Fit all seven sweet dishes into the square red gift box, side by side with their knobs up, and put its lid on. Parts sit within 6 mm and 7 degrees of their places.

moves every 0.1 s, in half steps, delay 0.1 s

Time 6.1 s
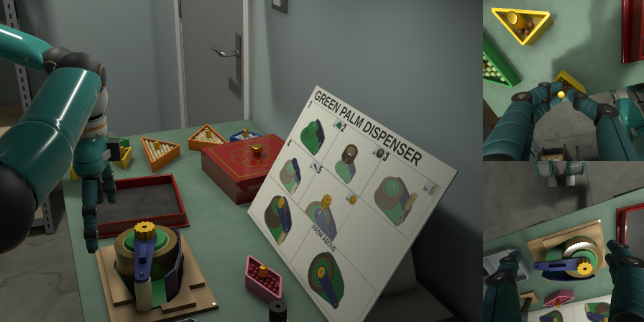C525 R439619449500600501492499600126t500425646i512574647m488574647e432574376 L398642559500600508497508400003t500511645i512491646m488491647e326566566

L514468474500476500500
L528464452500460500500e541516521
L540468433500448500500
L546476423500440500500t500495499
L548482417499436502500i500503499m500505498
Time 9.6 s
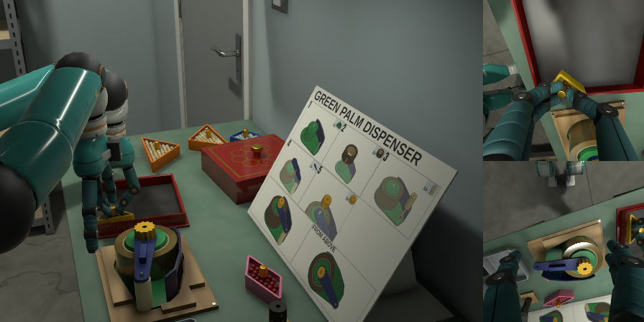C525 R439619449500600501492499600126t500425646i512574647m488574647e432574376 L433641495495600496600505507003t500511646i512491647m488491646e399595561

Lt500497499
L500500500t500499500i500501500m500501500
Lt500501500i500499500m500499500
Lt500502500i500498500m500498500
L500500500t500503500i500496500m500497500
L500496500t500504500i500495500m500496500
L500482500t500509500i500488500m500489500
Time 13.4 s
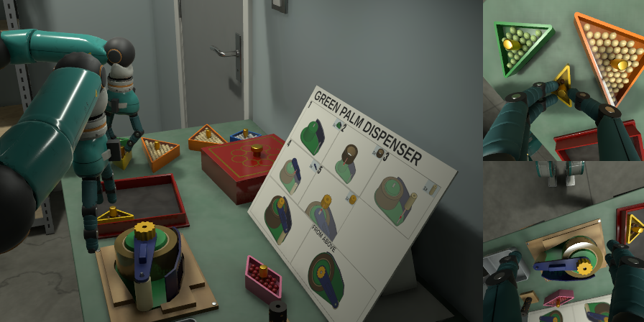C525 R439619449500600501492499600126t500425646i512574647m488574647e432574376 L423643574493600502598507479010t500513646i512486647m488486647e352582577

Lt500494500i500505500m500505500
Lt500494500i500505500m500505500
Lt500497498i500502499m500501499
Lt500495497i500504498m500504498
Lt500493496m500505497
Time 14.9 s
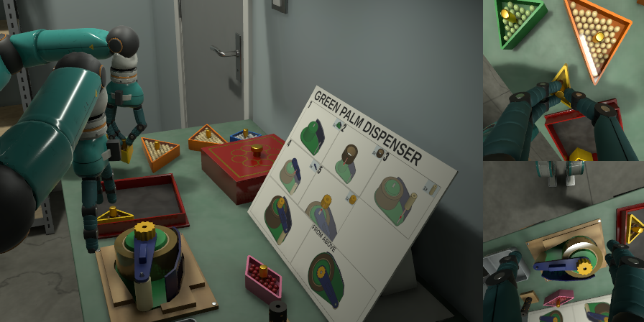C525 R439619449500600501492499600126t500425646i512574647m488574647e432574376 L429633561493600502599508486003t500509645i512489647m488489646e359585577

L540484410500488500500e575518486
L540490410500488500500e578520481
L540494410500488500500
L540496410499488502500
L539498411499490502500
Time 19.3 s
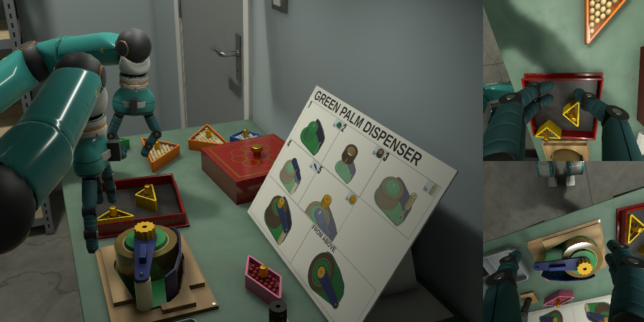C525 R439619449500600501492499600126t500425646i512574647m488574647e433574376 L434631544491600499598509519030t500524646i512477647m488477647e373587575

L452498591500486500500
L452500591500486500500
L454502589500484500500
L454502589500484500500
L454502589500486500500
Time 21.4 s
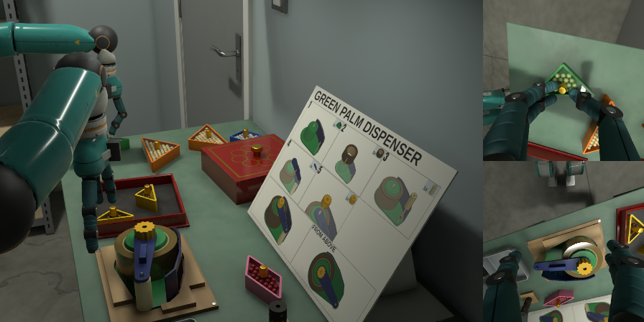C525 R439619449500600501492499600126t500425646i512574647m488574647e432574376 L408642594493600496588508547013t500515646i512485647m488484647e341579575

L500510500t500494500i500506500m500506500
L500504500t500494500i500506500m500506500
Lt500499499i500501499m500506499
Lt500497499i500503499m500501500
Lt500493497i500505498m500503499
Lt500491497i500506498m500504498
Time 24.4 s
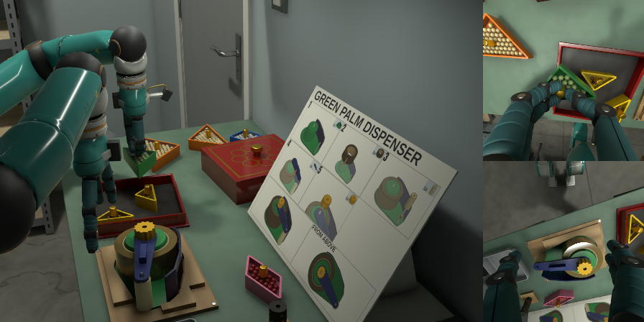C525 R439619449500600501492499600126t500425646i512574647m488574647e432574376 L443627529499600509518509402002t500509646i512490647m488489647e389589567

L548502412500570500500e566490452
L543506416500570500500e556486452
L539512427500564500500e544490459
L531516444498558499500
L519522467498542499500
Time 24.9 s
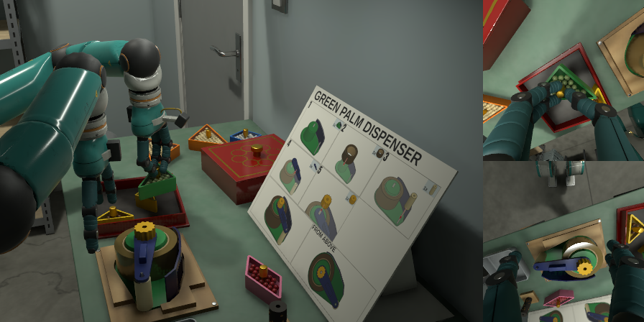C525 R439619449500600501492499600126t500425646i512574647m488574647e432574376 L454628508503600509461510408002t500509646i512490647m488489647e402586557

L507526485500524500500
L502516497500510500500
hold
hold
hold
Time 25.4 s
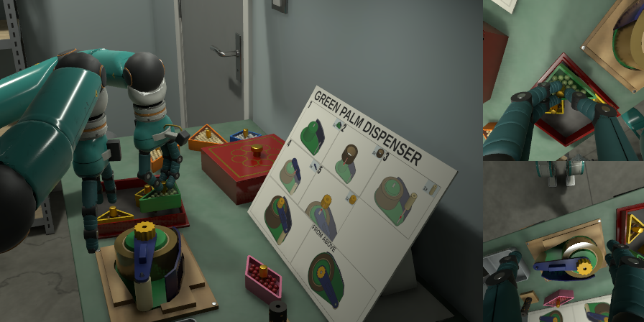C525 R439619449500600501492499600126t500425646i512574647m488574647e432574376 L457633503505600508442509419002t500509646i512490647m488489647e405589555

L499500502499506497500
L498502503498514496500
L499508502
L500514500
L501518498
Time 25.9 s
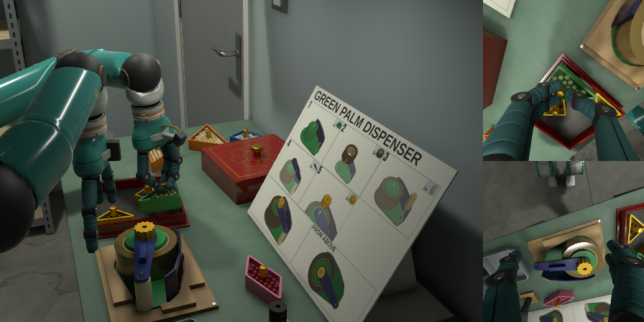C525 R439619449500600501492499600126t500425646i512574647m488574647e432574376 L456635504507600506437509423002t500509646i512490647m488489647e404590556

L500518500
L500520500
L500520500
L500518500
L500514500
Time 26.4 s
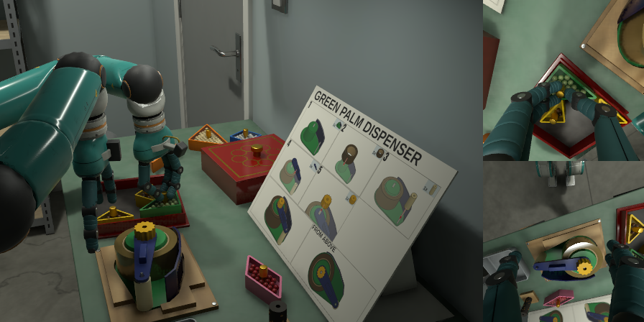C525 R439619449500600501492499600126t500425646i512574647m488574647e432574376 L457640504507600506437509423002t500509646i512490647m488489647e404592557

L500510500
L500506500
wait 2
L500500500
hold
Lt500496498i500504498m500504498
Lt500499500i500501500m500501500
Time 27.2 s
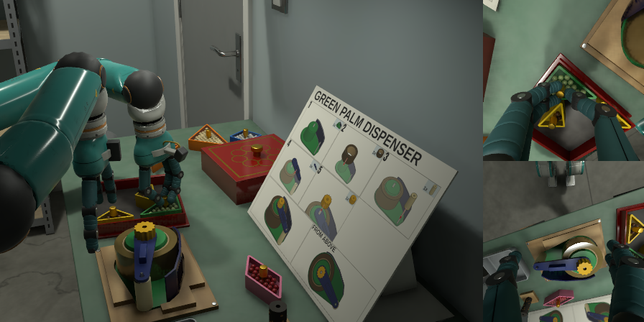C525 R439619449500600501492499600126t500425646i512574647m488574647e432574376 L457642504507600506437509423002t500509646i512490647m488489647e404593557

L500498500t500501500i500499500m500499500
Lt500502500i500498500m500498500
Lt500503500i500496500m500496500
Lt500504500i500495500m500495500
L500496500t500512500i500488500m500487500
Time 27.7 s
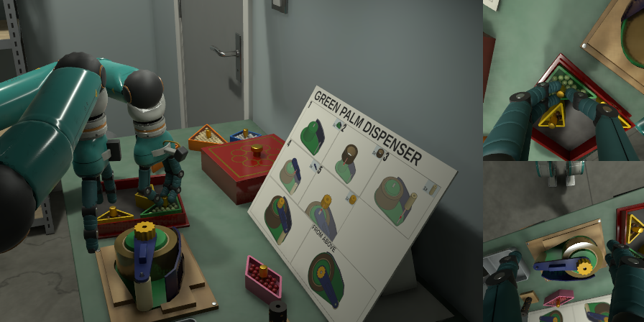C525 R439619449500600501492499600126t500425646i512574647m488574647e432574376 L457641504507600506437509423009t500513646i512487647m488486647e404593557

L500482500m500490500
L500468500i500493500m500494500
L500460504m500499500
L498458515500498500500
L492470542500492500500
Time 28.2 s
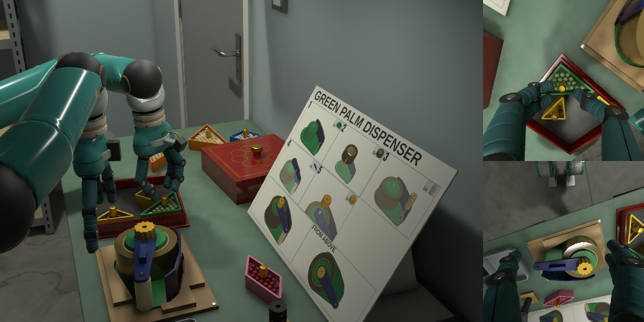C525 R439619449500600501492499600126t500425646i512574647m488574647e432574376 L457635504507600506437509423030t500524646i512477647m488477647e404590556

L487484570499488502500
L484492589499484502500
L482496600502482501500
L482498604502482501500e435488539
L483498603499482502500
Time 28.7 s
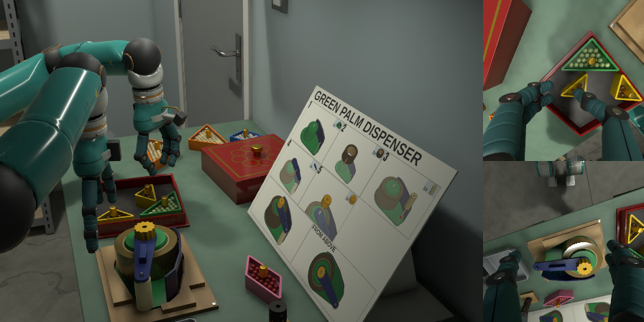C525 R439619449500600501492499600126t500425646i512574647m488574647e432574376 L453631526506600507448509415030t500524646i512477647m488477647e389588567

L483498603499482502500
L480502603502482501500
L483502603502482501500
L483502603500482500500
L483504603500482500500
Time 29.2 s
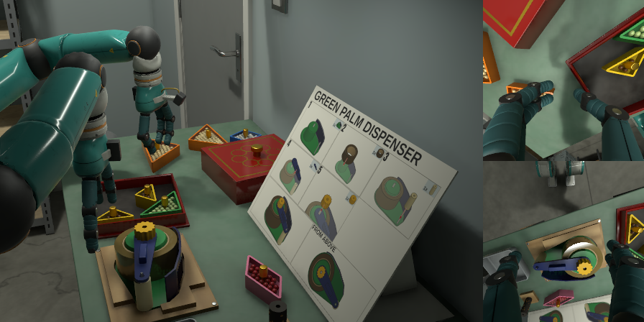C525 R439619449500600501492499600126t500425646i512574647m488574647e432574376 L448631555504600507464508407030t500524646i512477647m488477647e375587574

L482506600500482500500
L484508589502484501500
L487510577502488501500
L491514551500492500500
L495514530500494500500
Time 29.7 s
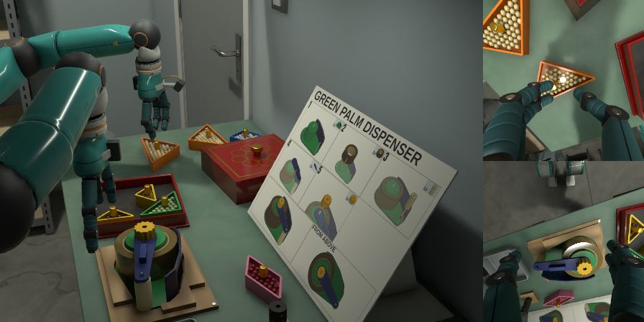C525 R439619449500600501492499600126t500425646i512574647m488574647e432574376 L444633579502600507477508403030t500524646i512477647m488477647e368587576

L499508513
L500502504
hold
hold
L498518499t500495500i500506500m500505500
L497536498t500494500
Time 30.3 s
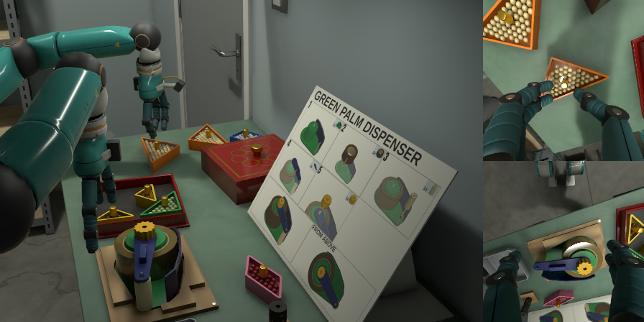C525 R439619449500600501492499600126t500425646i512574647m488574647e432574376 L443635581502600508479508403030t500524646i512477647m488477647e368587576

L497538498t500494500i500506500m500506500
L500530500t500494500i500507500m500506500
L500520500t500494500i500506500m500506500
L501512498t500494500i500507500m500506500
Lt500494500i500507500m500506500
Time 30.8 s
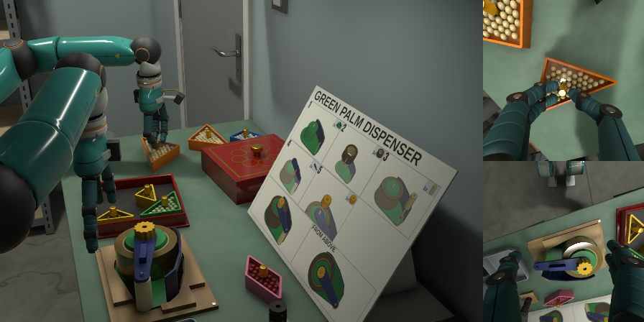C525 R439619449500600501492499600126t500425646i512574647m488574647e432574376 L443643581502600508479508403011t500514646i512487647m488486647e367588576

Lt500494499i500507499m500506499
Lt500500499i500502499m500506499
Lt500496498i500504498m500503499
Lt500492497i500506497m500504498
hold
Lt500494498i500504499m500503499
hold
Li500505498m500504498
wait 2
L499486497t500494497
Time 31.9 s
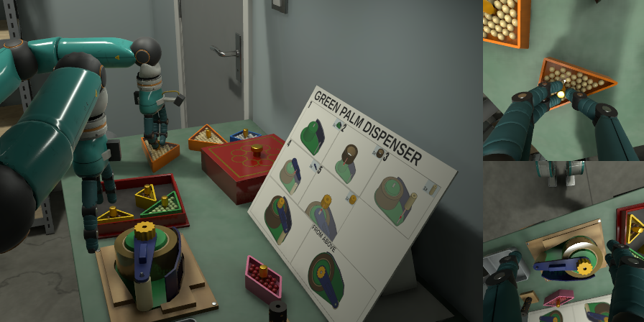C525 R439619449500600501492499600126t500425646i512574647m488574647e432574376 L443643581502600508479508403003t500511646i512491647m488490647e367588576

L497470489
L491462466m500505498
L485460441502502501500
L478466422t500493497
L475472411500502500500i500505498m500506498
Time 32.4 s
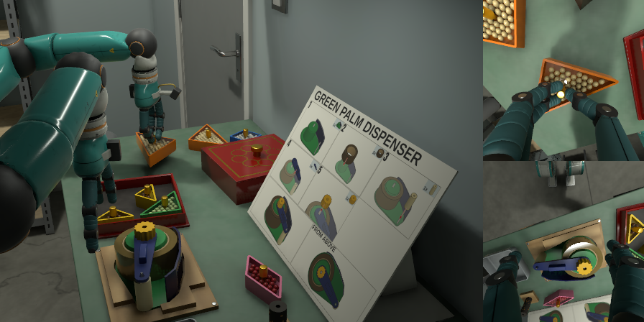C525 R439619449500600501492499600126t500425646i512574647m488574647e432574376 L441635572502600508478509403003t500510645i512491647m488490647e365586576

L474480406500504500500
L475484404
L475488404499502502500e513490494
L475490404497502501500e519492493
L475492404497504501500e526498493
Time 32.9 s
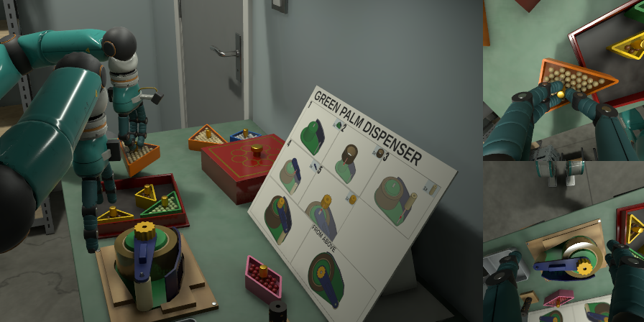C525 R439620449500600501492499600126t500425646i512574647m488574647e433574376 L434630546502600509476509403003t500510645i512491647m488490647e367584575

L474496406
L477496405500502500500
L478500408500502500500
L479504416
L482506432499502502500
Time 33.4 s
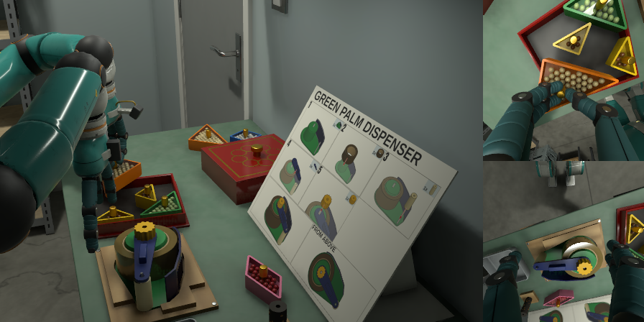C525 R439619449500600501492499600126t500425646i512574647m488574647e432574376 L427630520502600509473509404003t500510645i512491647m488490647e379585571

L487510454
L493514474
L497510489
L499502497498502499500
hold
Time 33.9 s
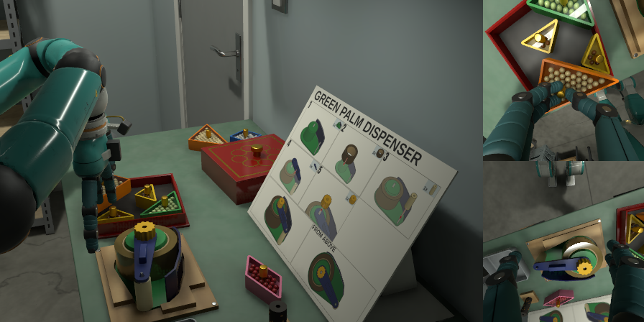C525 R439619449500600501492499600126t500425646i512574647m488574647e433574376 L424632511502600508473508404003t500510645i512491647m488490647e384586569

L500498500500500500500
hold
hold
L500500500501504498500
L500502500501506498500
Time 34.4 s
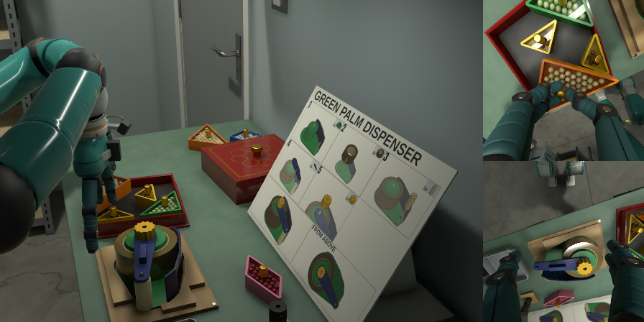C525 R439619449500600501492499600126t500425646i512574647m488574647e432574376 L424632511502600508472508404003t500510645i512491647m488490647e384586569

L500502500501506498500
L500502500501506498500
L500506500501506498500
L500514500e497498501
L500518500e497498501
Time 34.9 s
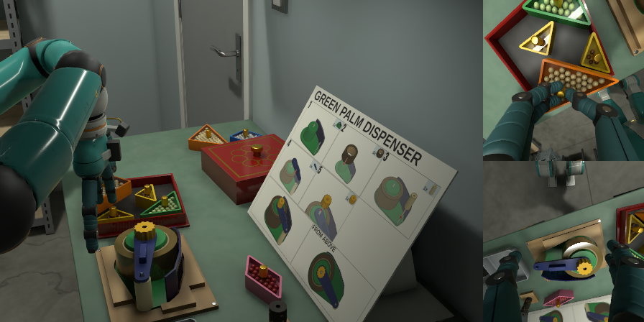C525 R439619449500600501492499600126t500425646i512574647m488574647e432574376 L424634511504600509467510406003t500510645i512491647m488490647e384586570

L500520500
L500522500
L500522500
L500518500
L500514500
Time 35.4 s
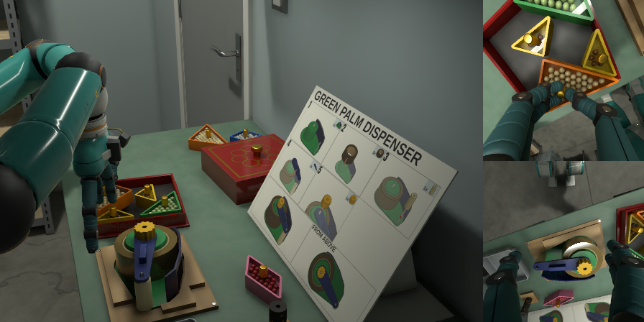C525 R439619449500600501492499600126t500425646i512574647m488574647e432574376 L424640511504600509467510406003t500510645i512491647m488490647e383587570

L500510500
L498506499
hold
L500500500
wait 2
Lt500497499i500502499m500503499
Lt500501500i500500501m500501500
Lt500502500i500498500m500498500
Lt500503500i500497500m500497500
Lt500503500i500496500m500496500
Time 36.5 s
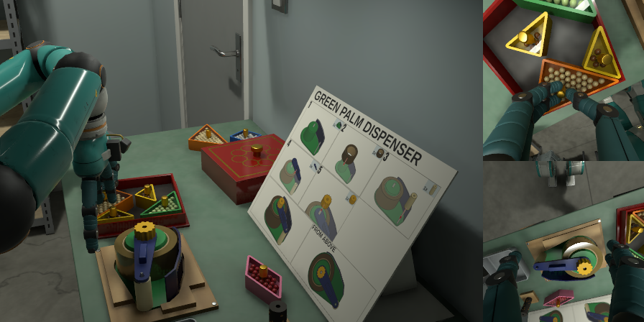C525 R439619449500600501492499600126t500425646i512574647m488574647e432574376 L424642511504600509467510406007t500513646i512490647m488488647e383588570

L500498500t500507500i500490500m500492500
L500486500t500510500i500487500m500489500
L500474500i500490500m500492500
L500462500t500505500i500495500
L500454500
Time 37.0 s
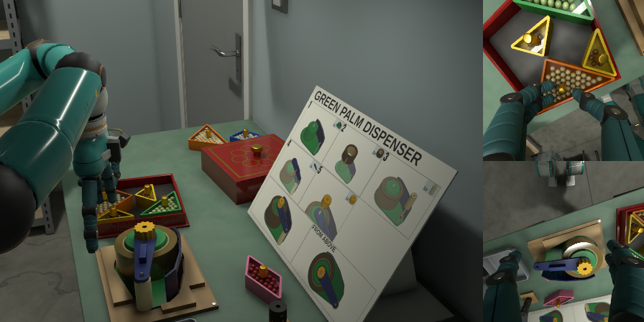C525 R439619449500600501492499600126t500425646i512574647m488574647e432574376 L424636511504600509467510406029t500523646i512477647m488478647e383586570

L500450500
L498454499
L500470500
hold
L500500500
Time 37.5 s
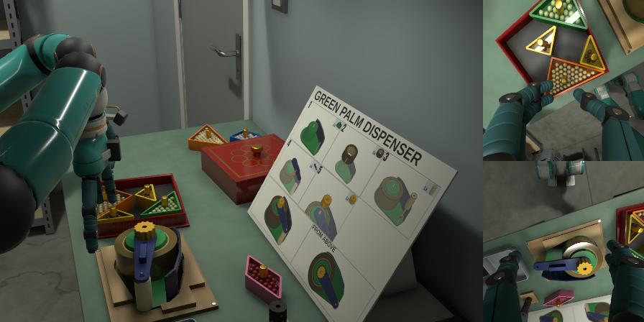C525 R439619449500600501492499600126t500425646i512574647m488574647e432574376 L424627511505600509467510406030t500524646i512477647m488477647e384584569

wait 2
B501502500
B502507500
B504513500
B506518501
B507523501
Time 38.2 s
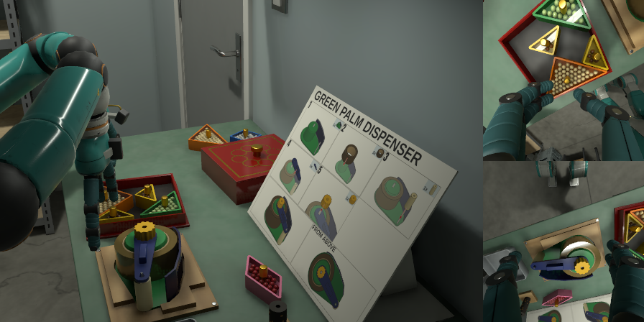C525 R440619453500600501492499600126t500425646i512574647m488574647e434574381 L425627515504599509467510406030t500524646i512477647m488477647e385584574

B508527501
B509530501
B510532501
B510534500
B510536501
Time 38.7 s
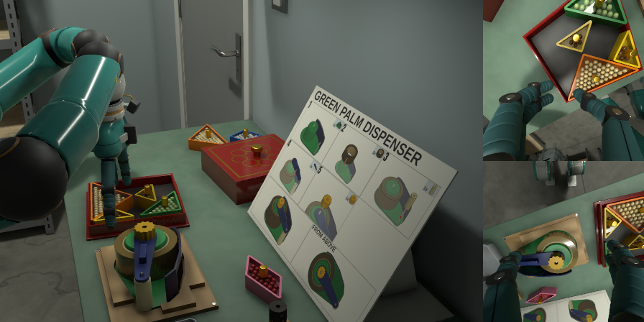C525 R444619470500600501492499600126t500425646i512574647m488574647e438574398 L428627531504600509467510406030t500524646i512477647m488477647e388584591

B511536501
B511536501
B511535501
B510533501
B509530501
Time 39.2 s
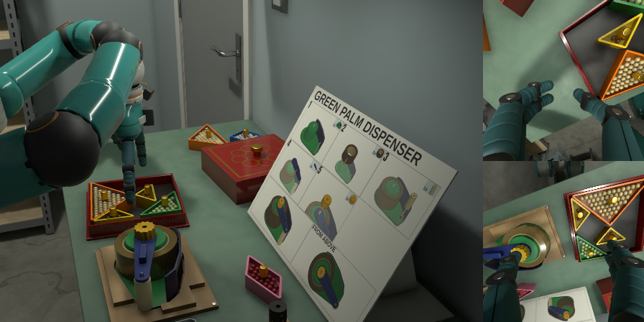C525 R448619490500600501491499600126t500425646i512574647m488574647e442574418 L432627552504600509467510406030t500524646i512477647m488477647e392584611

B508527501
B507523500
B506519500
B504514500
B503509501
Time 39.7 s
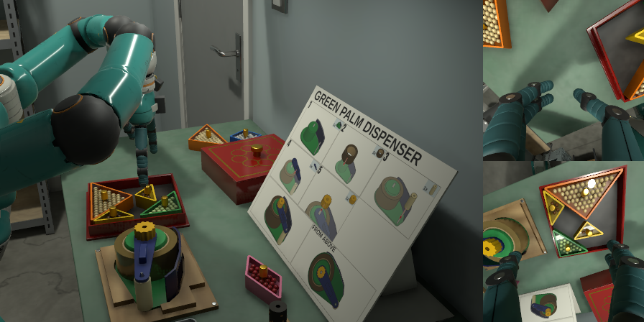C525 R450619503500600501491500600126t500425646i512574647m488574647e444574429 L435627565504600509467510406030t500524646i512477647m488477647e394584622

B501504500
hold
hold
hold
hold
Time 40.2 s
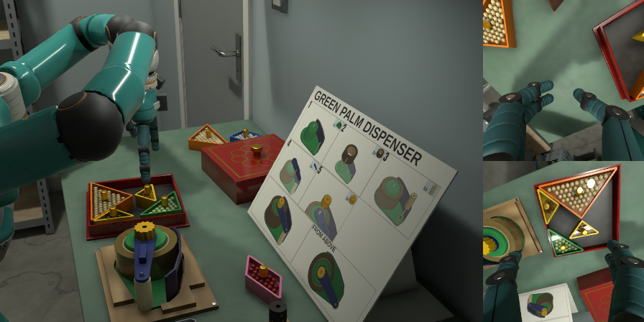C525 R451619505500600501491499600126t500425646i512574647m488574647e445574432 L435627567504600509467510406030t500524646i512477647m488477647e394584624

R513498487t500503500i500497500m500497500 L515502514500494500500
R529494469t500512500i500489500m500489500 L532502527500488500500
R548490450502498501500i500488500m500488500 L553504543499482502500
R563488433t500510499i500489499m500489499 L570504558499478502500
R573488425503498499500t500507499i500490499m500490499 L581506567500474500500
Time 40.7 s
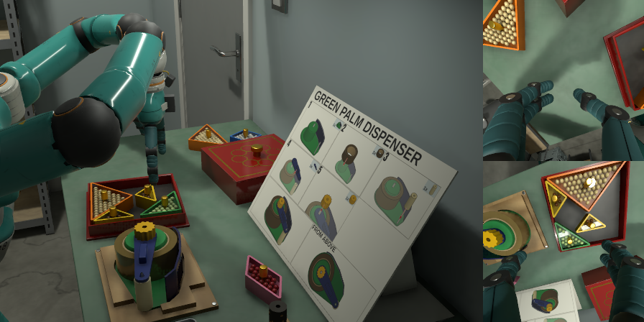C525 R458618497500600501490499600109t500436646i512562647m488562647e444576423 L444628574502600509477509403030t500524646i512477647m488477647e395586625

R575490422503498499500t500506500i500489500m500489500e487504445 L583508571500472500500
R576492420503498499500t500506500i500488500m500488500 L583510571500472500500
R576494420503498499500t500506500i500487500m500487500 L582512568500472500500
R576500420502498501500t500508500i500488500m500488500 L577514562499474497500e532506483
R576504420502498501500t500508500i500488500m500488500 L565516555499478497500
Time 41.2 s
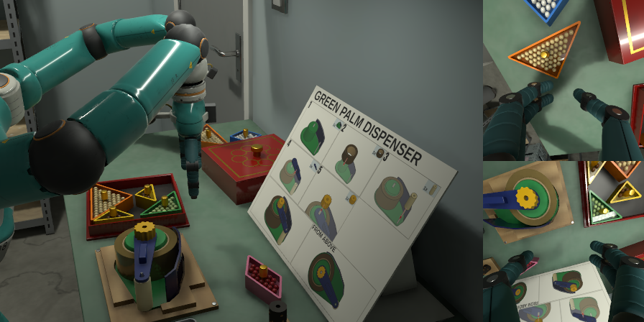C525 R479616475499600504488496599081t500446645i512544646m488544646e442579411 L466631593499600508503508400030t500524646i512477647m488477647e402589621

R575508422503498499500t500509500i500488500m500488500 L545516538501484498500
R575516422t500509500i500488500m500488500 L525518520501490498500
R572528423501498498500t500509500i500488500m500488500 L512510507501496498500
R566540428503498499500t500511500i500495500m500495500
R554552444t500512500i500495500m500495500
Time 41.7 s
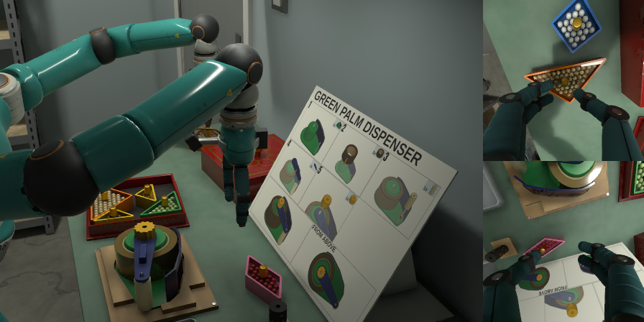C525 R499621454499600507487493599050t500460646i512527647m488527647e442584408 L475634600499600508514508401030t500524646i512477647m488477647e406591619

R538560462t500512500i500497500m500497500e505524496 L500500500
R520552479500498500500t500502500i500499500m500499500e502520494
R508536491t500508498i500492498m500492498e498516492 L500500500
R503520499t500504500i500499500m500499500e498504496
Rt500505500e498498499
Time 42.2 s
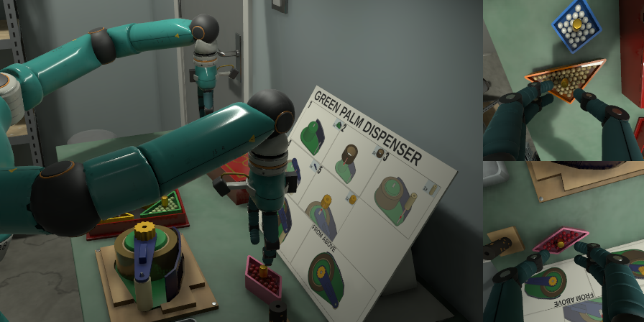C525 R506633446498600508486492599031t500473645i512521646m488521646e443589407 L475634600499600508514508401030t500524646i512477647m488477647e406591619

Rt500506499i500497500m500497500
Rt500501500i500501500m500501500
R498504499t500503500i500497500m500497500
R498518496t500503501i500496501m500496501
R497530493499500497500
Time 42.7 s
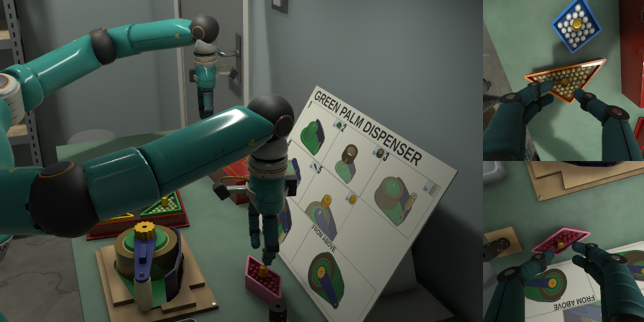C525 R506634446499600508486492599025t500478645i512520646m488520646e442589406 L475634600499600508514508401030t500524646i512477647m488477647e406591619

R499534494t500504500i500495500m500495500
R499530497t500505500i500494500m500494500
R500520500t500505500i500494500m500494500
R500510500t500505500i500494500m500494500
Rt500505500i500494500m500494500
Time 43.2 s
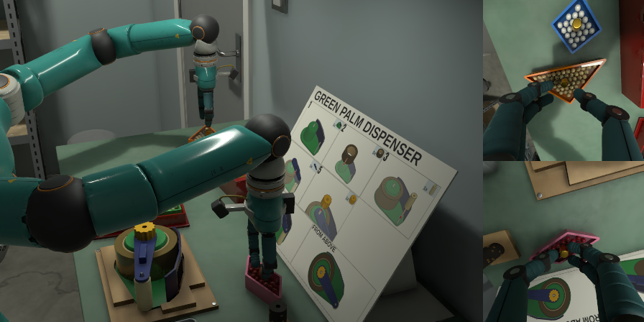C525 R506641445500600507486493599012t500484645i512513647m488513647e442592404 L475634600499600508514508401030t500524646i512477647m488477647e406591619

Rt500505500i500494499m500494499
Rt500501500i500498500m500497500
Rt500503498i500497498m500497498
Rt500506497i500495497m500496498
Rm500497498
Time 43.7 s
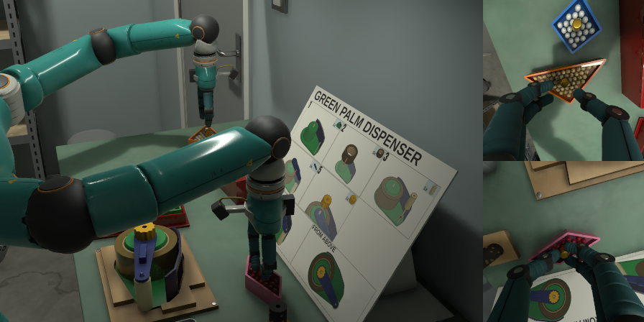C525 R506642445500600507486493599004t500487645i512509647m488508646e442593404 L475634600499600508514508401030t500524646i512477647m488477647e406591619

Rt500506498i500495498m500497499
hold
hold
R498482503500502500500
R494462510500504500500
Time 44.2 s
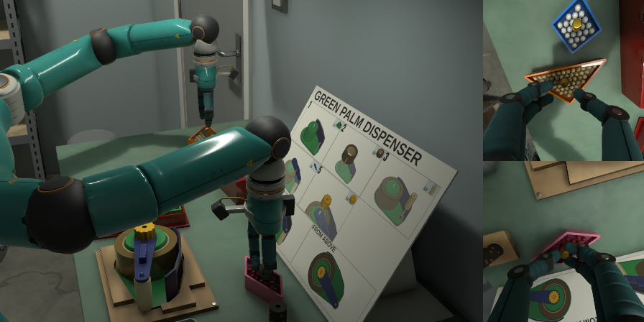C525 R506640445500600507486493599003t500488645i512509647m488508646e442592404 L475634600499600508514508401030t500524646i512477647m488477647e406591619

R481444530500506500500
R464438553500510500500
R454442570499514502500
R448450578499516502500
R444460585500516500500e505472527
